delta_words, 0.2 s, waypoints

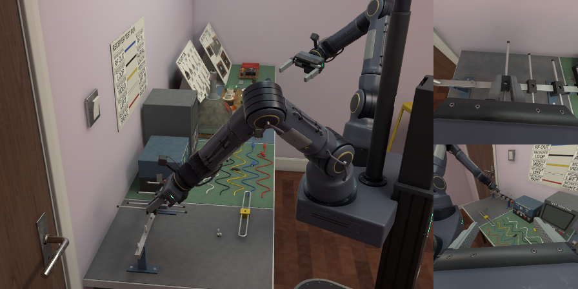R 301 600 1816, -70 28 -66, -70 -7 71, 110. L -189 822 1235, -70 71 9, 13 0 99, 17. Base. Camera 958, 0 45 89, 100 -1 0

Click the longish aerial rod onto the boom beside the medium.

R right 0 L left 2 down 8 near 1 ccw 1 close 17 B500500500
